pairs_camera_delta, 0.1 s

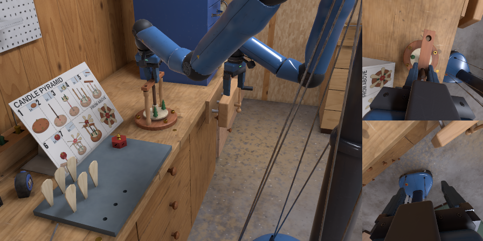R 228 -137 1396, 3 88 48, 68 -37 63, 94. L -117 -175 1348, 11 73 68, 95 13 -29, 25. Base. Camera 692, -3 -88 -48

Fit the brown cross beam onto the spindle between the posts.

L: position x=+0 y=+5 z=+3 grip=-25 | base forward=+0 left=+0 turn_left=+0.0
